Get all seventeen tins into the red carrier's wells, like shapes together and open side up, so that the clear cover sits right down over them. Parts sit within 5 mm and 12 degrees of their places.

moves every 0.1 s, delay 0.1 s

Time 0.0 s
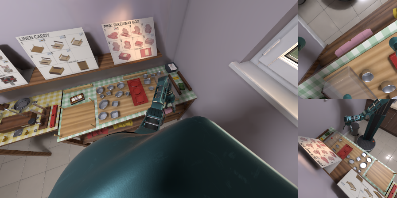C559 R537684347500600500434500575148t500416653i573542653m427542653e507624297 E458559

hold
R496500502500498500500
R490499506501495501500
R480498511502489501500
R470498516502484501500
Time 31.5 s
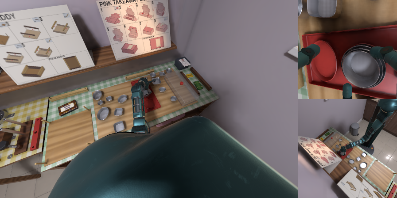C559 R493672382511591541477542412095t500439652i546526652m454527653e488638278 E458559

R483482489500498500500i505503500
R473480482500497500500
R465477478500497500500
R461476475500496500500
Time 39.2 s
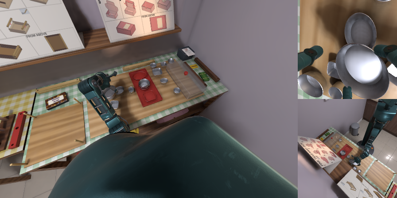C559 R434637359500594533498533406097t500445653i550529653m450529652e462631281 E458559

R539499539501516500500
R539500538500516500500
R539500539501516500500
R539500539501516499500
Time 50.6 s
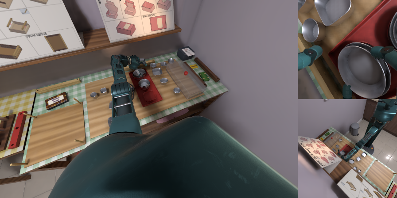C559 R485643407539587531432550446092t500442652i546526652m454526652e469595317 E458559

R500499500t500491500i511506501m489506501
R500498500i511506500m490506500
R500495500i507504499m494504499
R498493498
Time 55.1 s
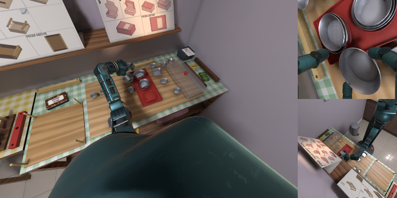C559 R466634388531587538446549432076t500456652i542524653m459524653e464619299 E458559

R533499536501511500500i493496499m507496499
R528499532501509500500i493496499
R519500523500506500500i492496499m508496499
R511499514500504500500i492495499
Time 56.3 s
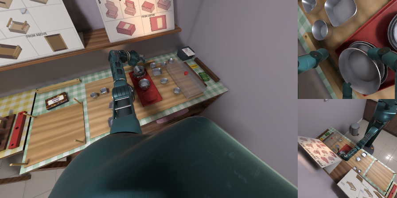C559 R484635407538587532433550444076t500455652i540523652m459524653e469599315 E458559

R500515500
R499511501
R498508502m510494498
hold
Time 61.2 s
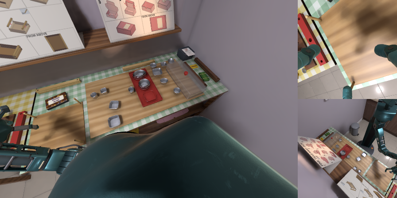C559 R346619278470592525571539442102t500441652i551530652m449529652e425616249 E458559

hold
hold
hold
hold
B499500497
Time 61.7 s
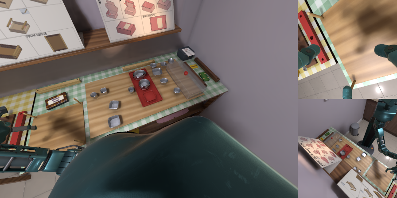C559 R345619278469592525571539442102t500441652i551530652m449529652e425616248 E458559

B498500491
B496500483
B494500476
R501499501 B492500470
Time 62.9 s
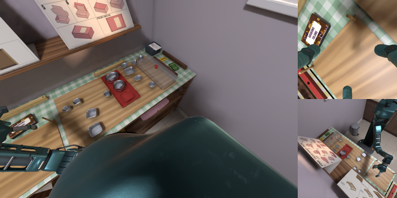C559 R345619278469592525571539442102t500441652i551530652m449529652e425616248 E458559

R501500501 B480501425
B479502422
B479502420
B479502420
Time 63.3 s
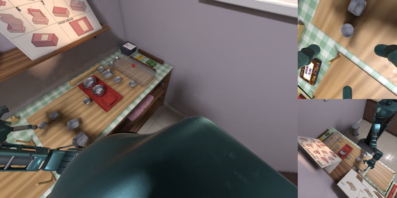C559 R345619278469592525571539442102t500441652i551530652m449529652e426616249 E458559

B479502419
B478502417
B478502416
B478502416
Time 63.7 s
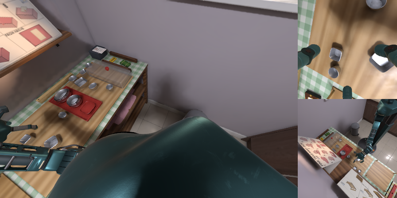C559 R345619279469592525571539442102t500441652i551530652m449529652e426616249 E458559

B479502417
B479502419
B479502421
B480502423
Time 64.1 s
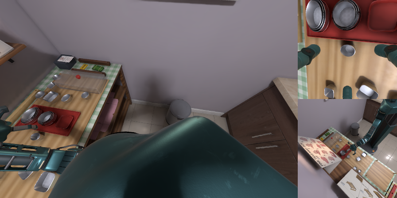C559 R345619278469592525571539442102t500441652i551530652m449529652e426616249 E458559

B481502426
B482502430
R499500500 B483502434
B484502437
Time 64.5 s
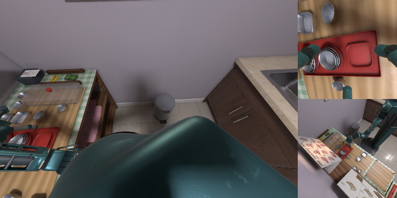C559 R345619279469592525571539442102t500441652i551530652m449529652e425616249 E458559

B485502442
R500500499 B486501447
B487501453
B489501458
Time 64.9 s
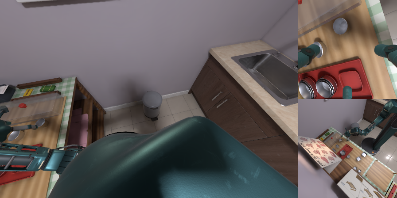C559 R345619278469592525571539442102t500441652i551530652m449529652e425616249 E458559

B491501463
B493501469
R500500500 B494501476
R500500499 B496501482
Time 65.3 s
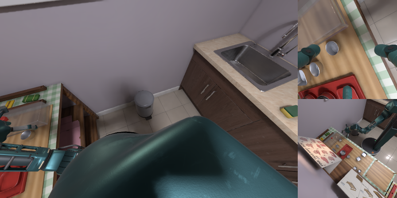C559 R345619278469592525571539442102t500441652i551530652m449529652e425616249 E458559

R499500498 B498501489
R499500499
B507501498
B518501499
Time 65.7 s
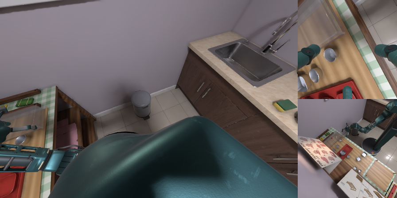C559 R345619278469592525571539442102t500441652i551530652m449529652e425616248 E458559

B530501495
B541500491
B550500490
B557499492
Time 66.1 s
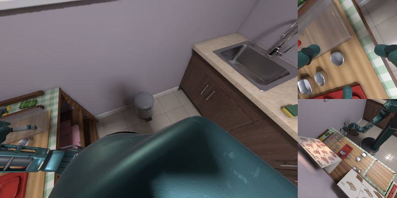C559 R345619278469592525571540442102t500441652i551530652m449529652e425616249 E458559

B562499493
B564499494
B564499495
B563499495
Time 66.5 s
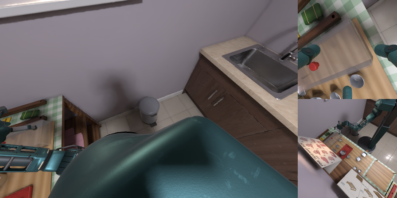C559 R345619278469592525571539442102t500441652i551530652m449529652e425616248 E458559

B559499496
B552498497
B543498498
B533499500
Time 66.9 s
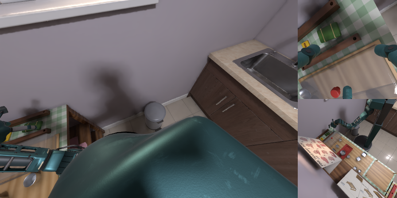C559 R345620278470592525571539442102t500441652i551530652m449529652e426616248 E458559

B522499502
B510499502
B504499507
B507499517
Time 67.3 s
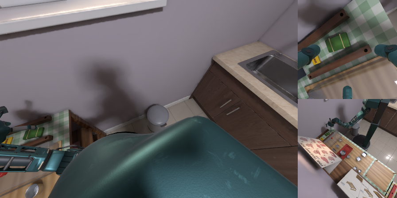C559 R345620278470592525572539442102t500441652i551530652m449529652e426616248 E458559

B513499530
R498502501 B519499543
B524500554
R499501499 B528500564
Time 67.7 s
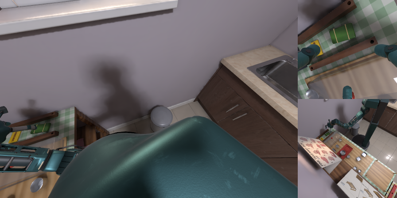C559 R345619278469592525571540442102t500441652i551530652m449529652e425616248 E458559

B531501571
B534501577
R499500499 B536502580
B536502581
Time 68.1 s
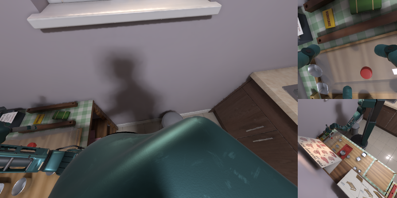C559 R345619277469592525571540442102t500441652i551530652m449529652e425616248 E458559

R499500499500499500500 B534502578
B532502574
R501499500500500500500 B529502567
B525501558
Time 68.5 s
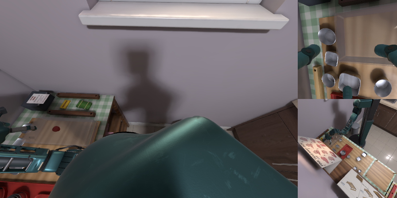C559 R345619277469592525572539443102t500441652i551530652m449529652e424616247 E458559

B520501546
B515501534
R501499500 B509501521
hold
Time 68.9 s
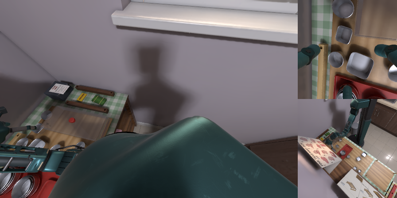C559 R345619277470592525572539442102t500441652i551530652m449529652e426616248 E458559

R502499501
hold
hold
hold
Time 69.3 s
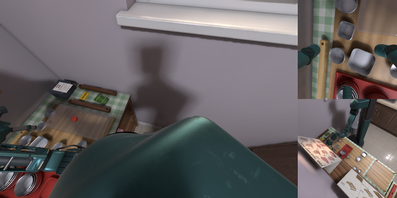C559 R345619278469592525572539442102t500441652i551530652m449529652e425616248 E458559

hold
R500500500
hold
hold
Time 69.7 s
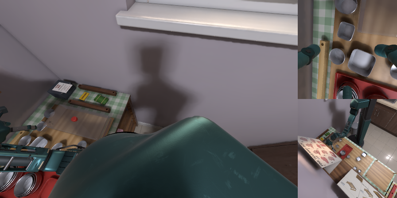C559 R345619278469592525572539442102t500441652i551530652m449529652e425616248 E458559

R498507498500499500500t500497500i503502500m497502500
R496515495499497499500t500492500i507504500m492504500
R494525492499495498500t500492500i507504500
R492532491499494498500
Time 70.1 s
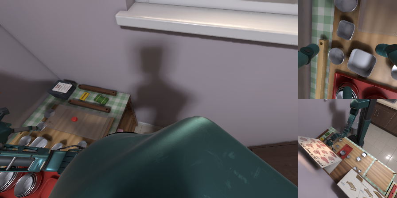C559 R344622277470592523573538444109t500437652i554531653m446531653e426617248 E458559

R491536490499494498500
R491534489498494499500
R493527491498495499500
R495517494499496500500
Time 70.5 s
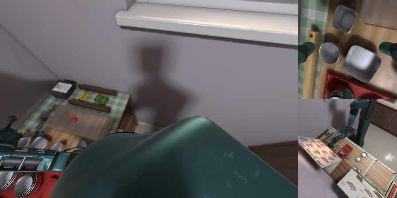C559 R341637272471594519579535450119t500432652i558534653m442534653e429620247 E458559

R498508498500498500500
R500503499
R500500500
hold
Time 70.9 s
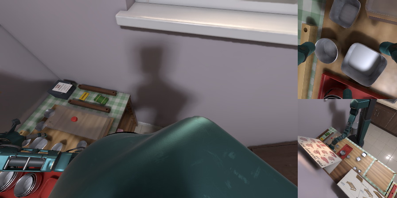C559 R339642271471594517581534452119t500432652i559534653m442534653e430621247 E458559

R500501501t500505500i498499500m502499500
R500509500t500510500i493496500m507496500
R500518499t500512500i490494500m510494500
R500517499i490494500m510494500
R499511500t500505500i496498500m504498500
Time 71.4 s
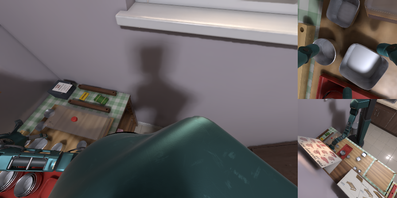C559 R339646271471594517581534452104t500441652i553530653m447530652e431622247 E458559

R500505500t500503500i496498500m504498500
Rt500493500
R500501500t500497501i492495500m508495500
Rt500502500i487492499m513492499
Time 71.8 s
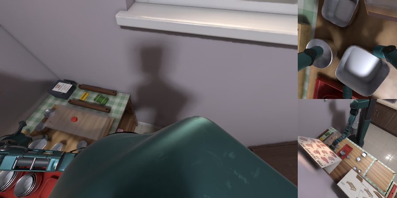C559 R339649271470594517581534452094t500445652i548528652m452528652e432623247 E458559

Rt500508500i485491498m515491498
R500499500
R502492498
R505484494500499500500t500499500i498499500m501499500
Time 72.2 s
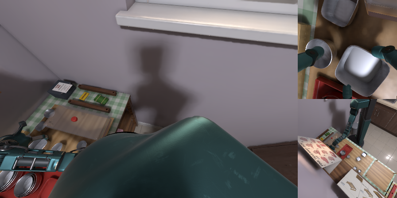C559 R339649271471594517581534452090t500448653i547527652m454527652e432623247 E458559

R512478485500498500500t500499500
R519477476500497500500m502499500
R525478468500497500500i497498500m504498500
R528481464500496500500i496498500
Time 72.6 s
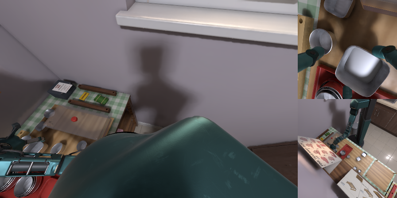C559 R344641264470594517582534454092t500448653i547527652m452528652e433625244 E458559

R530485462500496499500m505497500
R531489461500496499500i495497500
R531493460500495499500m506497500
R531498460500495499500
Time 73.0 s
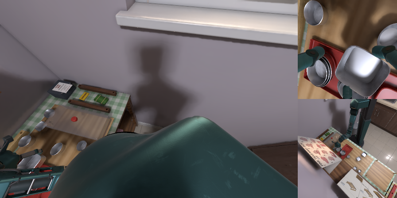C559 R356634248468594515584535459091t500448653i547527652m453527652e439629237 E458559

R531501460500496499500i494497500m506496500
R530503461500496499500i494496500
R526510466499496499500i493496500m507496500
R522517473499497499500
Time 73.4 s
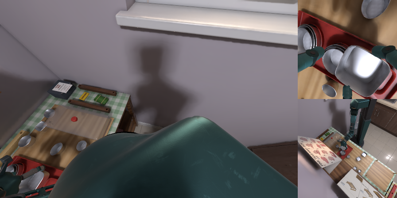C559 R369634231468594513587535466091t500448653i547527652m453527652e447634229 E458559

R516517481500498500500i493496500m508496500
R510513487500498500500i492495500
R505507493
Rm508495500
